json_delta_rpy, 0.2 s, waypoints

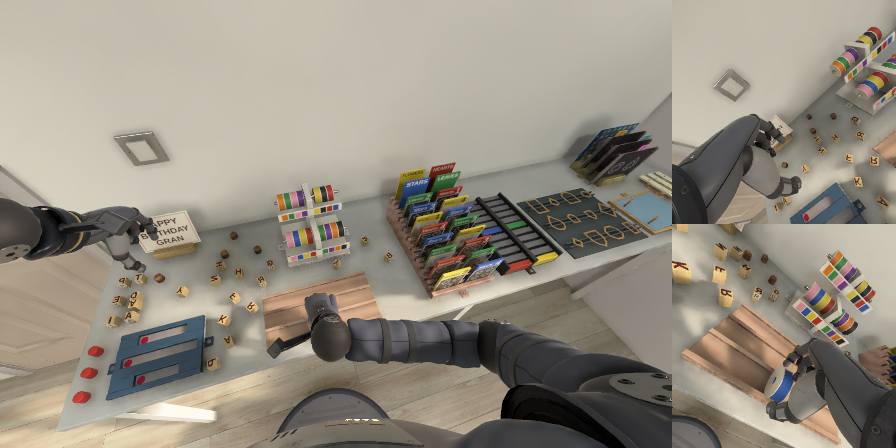R 353 12 841, 0 0 -100, 99 15 0, 40, tips 15 9 124, 15 84 126, 6 43 74, -10 40 66, -21 39 60. L 440 320 1106, 0 0 -100, -100 0 0, 38, tips 15 -10 124, 15 -83 125, 6 -43 74, -10 -41 66, -22 -40 59. Base. Camera 126 -10 1507, 64 -8 -77, -13 -99 0

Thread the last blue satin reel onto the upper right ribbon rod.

{"right": {"position": {"x": 0.0, "y": 0.2, "z": -4.0}, "rotation": {"roll": 0.1, "pitch": 0.0, "yaw": 0.0}, "grip": 0.25, "thumb": {"thumb_x": 0.0, "thumb_y": 9.7, "thumb_z": 0.0}, "index": {"index_x": 0.0, "index_y": -9.7, "index_z": 0.0}, "middle": {"middle_x": 0.0, "middle_y": 0.1, "middle_z": -0.6}, "ring": {"ring_x": 0.0, "ring_y": 0.1, "ring_z": -0.2}, "little": {"little_x": 0.3, "little_y": -0.1, "little_z": -0.1}}, "left": {"position": {"x": -0.1, "y": -0.1, "z": 0.0}, "grip": 0.40, "thumb": {"thumb_x": 0.0, "thumb_y": -0.2, "thumb_z": 0.0}, "index": {"index_x": 0.1, "index_y": 0.0, "index_z": 0.0}, "middle": {"middle_x": 0.0, "middle_y": 0.0, "middle_z": 0.1}, "ring": {"ring_x": -0.1, "ring_y": 0.2, "ring_z": -0.7}, "little": {"little_x": 0.2, "little_y": 0.0, "little_z": 0.1}}}
